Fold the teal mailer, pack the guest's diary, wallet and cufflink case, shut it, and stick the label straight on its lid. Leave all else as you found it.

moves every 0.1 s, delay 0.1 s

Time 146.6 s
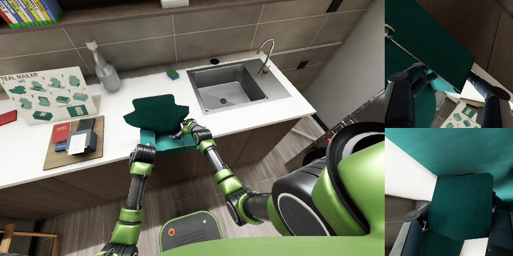C557 R475701379425560529479520404054t500484647i512555647m488556646e544657267 L438697342498575566426543448051t500536645i512466646m488471645e442658230

L496511513484520499500t500485497i500509498m500508499
L496511513484519499500t500485497i500508499m500509499
L496511513484519499500t500484497i500506499m500510499
L496510513484519499500t500485497i500507499
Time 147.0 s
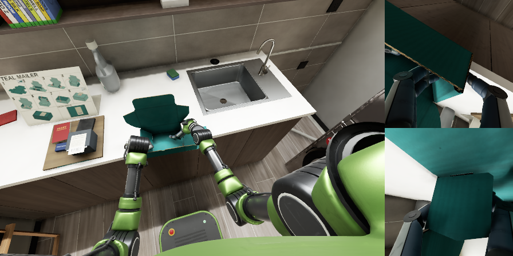C557 R475701379425560529479520404054t500484647i512555647m488556646e544657267 L436699345511586550416535459036t500529644i512477645m488476645e442657239

L496510513484520498500t500485497i500507499m500509499
L496510514484520498500t500484496i500508498m500509498
L496509513485518499500t500484496i500507499m500510498
L497508512487515499500t500484495i500507498m500510497
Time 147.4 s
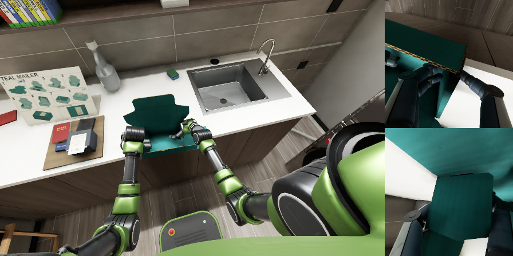C557 R475701379425560529479520404054t500484647i512555647m488556646e544657267 L434702348521593530408529473022t500523643i512484644m488483644e442655251

L497506508491510499500t500484495i500508498
L497505505i500509497m500511497
L497504503t500484495i500511496
L496504503t500484495i500512496m500512497
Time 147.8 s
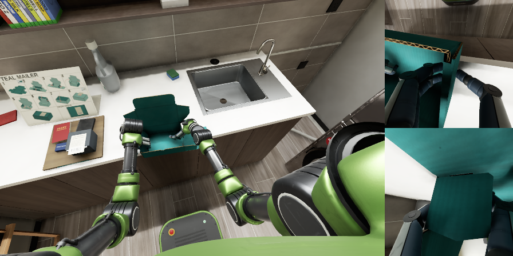C557 R475701379425560529478520404054t500484647i512554647m488556646e544657268 L433703350525596516405527483020t500520643i512483644m488483644e440653259

L496503502t500484494i500513495m500513495
L495503502t500483494i500514494m500515495
L495502502
L494502501
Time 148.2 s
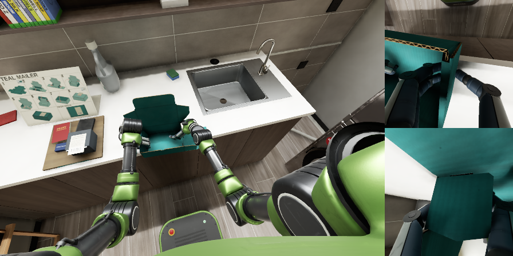C557 R474701379425560529478520404054t500484647i512554647m488556646e544657267 L432703350525596516405528483019t500519643i512483645m488483645e440653259

L494501501
L495500501t500485494i500516493
L495499501
L496498501
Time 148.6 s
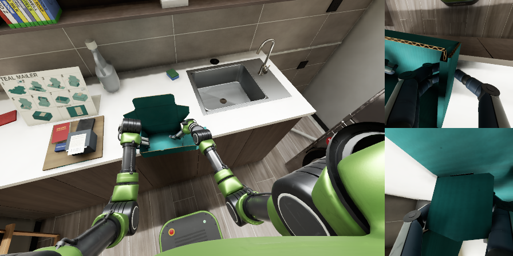C557 R474701379425559530478520404054t500484647i512554647m488556646e544657267 L432703349525595516405528483018t500517643i512482645m488482645e440653258

hold
Lt500485495i500518493m500518494
L497500500
L497502500t500485494i500517493
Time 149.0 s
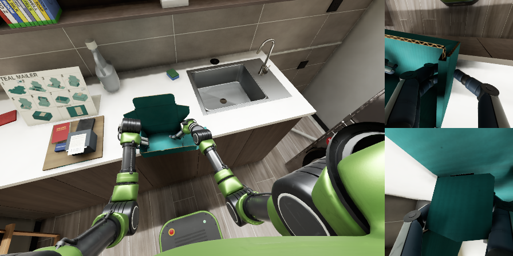C557 R475701379425560529478520404054t500484647i512554647m488556646e544657267 L432702349525596516405528483014t500516643i512485644m488485645e440653258

L498504500t500484494m500515495
L498506500i500515494
L498507500m500515495
L498509500
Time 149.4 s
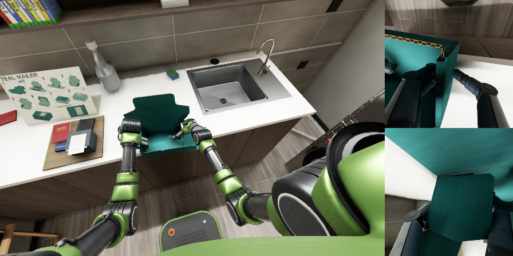C557 R475701379425560529478520404054t500484647i512554647m488556646e544657267 L431703350525596516405527483010t500514643i512488643m488487644e440653258

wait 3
L498507500
L498505500
L498503500
L499502500
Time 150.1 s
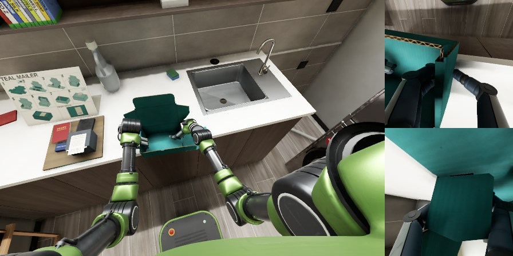C557 R474701379425559529478520404054t500484647i512554647m488556646e544657267 L431703350525596516405527483010t500514643i512488644m488487645e440653259

L499501500i500516492m500516493
L499499500
L499498501t500484494i500515493m500515494
L499497501
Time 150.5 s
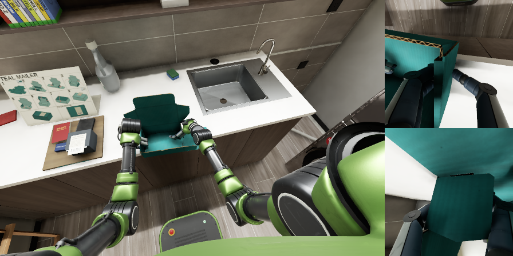C557 R475701379425560529478520404054t500484647i512554647m488556646e544657267 L431703349525596516405527483005t500513643i512492642m488491644e440653258

L499496501
L499496501
L499496501t500483493i500515494m500514494
hold
L500498500
L500500500t500482492i500516492m500515493
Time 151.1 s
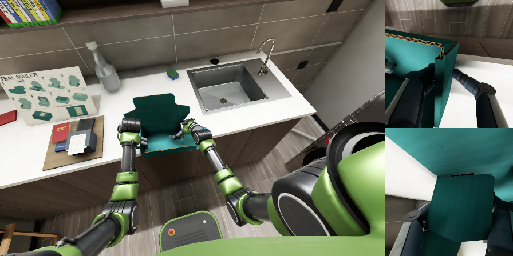C557 R475701379425560529478519404054t500484647i512554647m488556646e544657267 L431702349525596515405527483005t500513644i512492644m488491645e440653258

L500502500
L500503500
L500505500
L500506500
L500507500
hold
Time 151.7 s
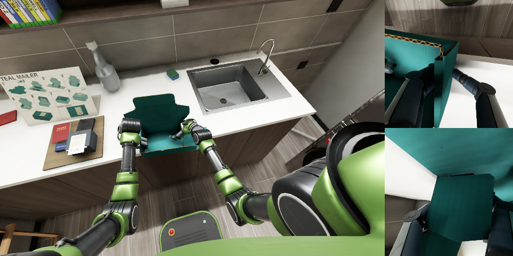C557 R475701379425560529478520404054t500484647i512554647m488556646e544657267 L431703350525596516405527483004t500513644i512492644m488491645e440653259

L500506500
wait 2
Lt500491497i500509496m500508497
Lt500499500i500501500m500501500
Lt500502500i500499500m500499500
Lt500503500i500498500m500498500
Lt500504500i500497500m500497500
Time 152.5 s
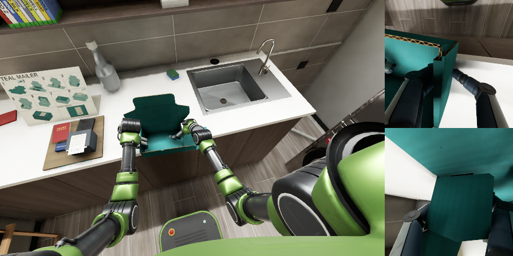C557 R475701379425559529478520404054t500484647i512554647m488556646e544657267 L431703350525596516405527483006t500513644i512491644m488490645e440653259

Lt500507500i500492500m500491500
Lt500508501i500491502m500491501
Lt500505501i500492502
Lt500502501i500495502m500496501
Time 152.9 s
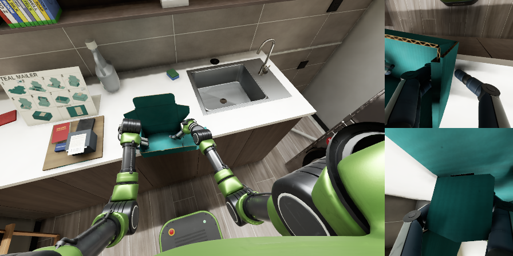C557 R475701379425560529478519404054t500484647i512554647m488556646e544657267 L431704350525596515405527483017t500519644i512486644m488484645e440653258

Li500497501
L500496500
L499489501m500499500
L499478503501500497500
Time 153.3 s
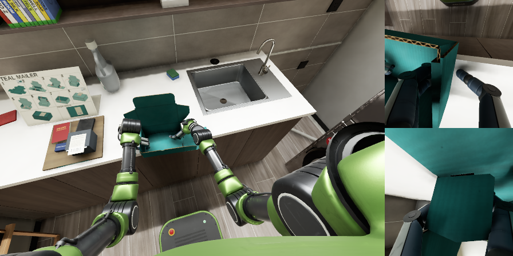C557 R475701379425560529478519404054t500484647i512554647m488556646e544657267 L431703349525596515405527483027t500523645i512479647m488479647e440653258

L498468505502501492500
L495462506502502486500
L490463504501502479500
L487474501499502477500
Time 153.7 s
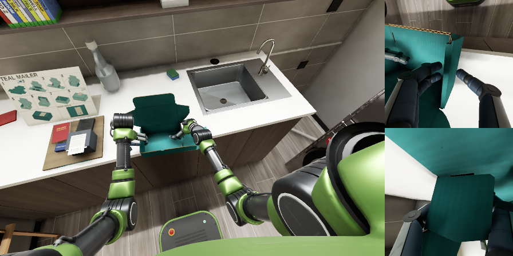C557 R475701379425560529478519404054t500484647i512554647m488556646e544657267 L430693351535592517409537485027t500523645i512479647m488478647e438652260

L484491500496501479500
L487505500495501485500
L492510500
L497511500
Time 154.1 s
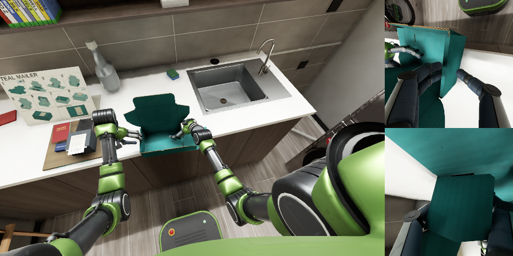C557 R475701379425560529478519404054t500484647i512554647m488556646e544657267 L427689351554583513419556484027t500523645i512479647m488478647e432649265

L500511500
L500512500
L500514500
L500514499m500504500
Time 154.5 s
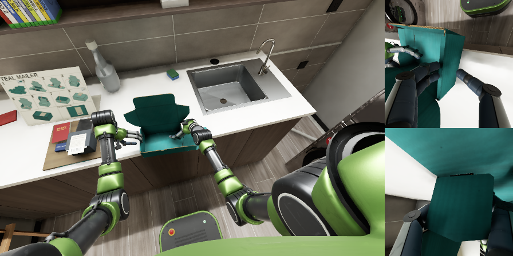C557 R474701379425560529478520404054t500484647i512554647m488556646e544657267 L426692352557581512420558484032t500523645i512474647m488474647e431649266

L499510499i500506499m500507499
L498505499i500508499m500509499
Li500508498m500510498
Li500509498m500511498
Li500510497m500512497
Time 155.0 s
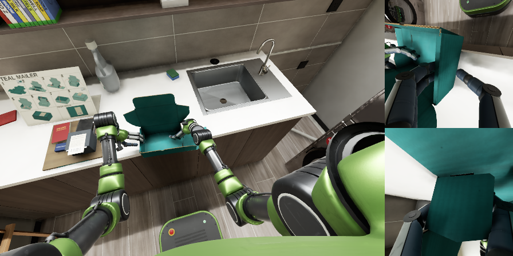C557 R474701379425559529478520404054t500484647i512554647m488556646e544657267 L426694352557582512420558484033t500523645i512474648m488473648e431649266

R501510496t500504498i500502499m500491500 Li500510497m500513497
R501504496m500488500 Li500511497m500513497
R500500497500502498500m500488500 Li500511497m500514496
R500496499494508503500m500488500 Li500511497
R499493501488515507500t500503499m500488500 Li500509498m500512497
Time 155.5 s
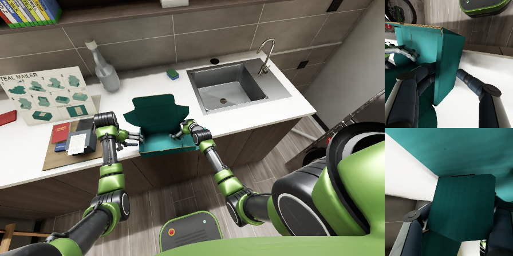C557 R475701378426560529478520404050t500485647i512555646m488548646e544657266 L427694351557582512420558484030t500523645i512477647m488476647e431649265

R499489503485519511500m500488500 Li500500501m500506498
R504485505486517510500m500488500 Li500494502m500502500
R513480506490511506500m500488500 Li500493502m500499501
R521474507493505503500i500498500m500496500 Lm500494502
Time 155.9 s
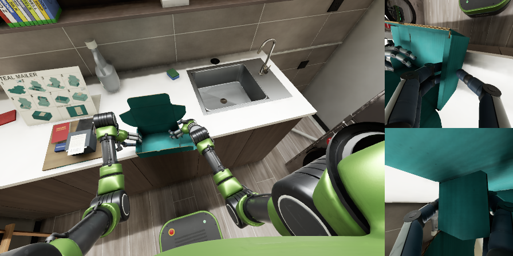C557 R475699378426558533461504408041t500487646i512556646m488534647e545657264 L426695350556582512420558483020t500523645i512484645m488487644e432649264

R527471507495502502500t500499497i500489501m500496499 Lm500492502
R531470506496500502500t500490500i500495501m500497500
R536471504499497502500i500490500m500495500
R541473500501494502500i500489500
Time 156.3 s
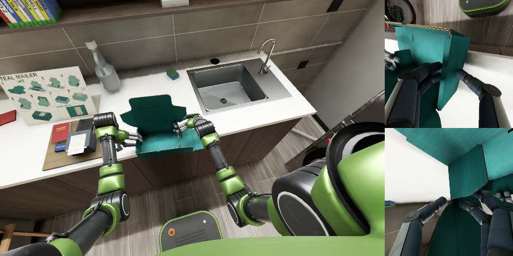C557 R483689381425557534455493411035t500485644i512550647m488526646e546657265 L426695351556582512420557483026t500523645i512479647m488480646e432649264

R546476495502493502500i500489499 Lm500499500
R539481493502494502500i500488500
R525489494t500499500i500488500
Ri500488500
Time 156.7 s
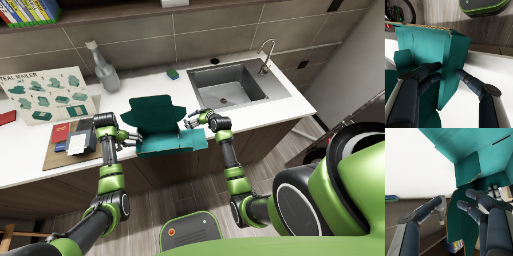C557 R497680380422555529461493408035t500478646i512538646m488522646e548657263 L426695351556582512420557483027t500523645i512479647m488479646e432649264

Ri500488500
Rt500505498i500498499m500496499
Rt500513495i500494498m500490497
Rt500499500i500499500m500501500
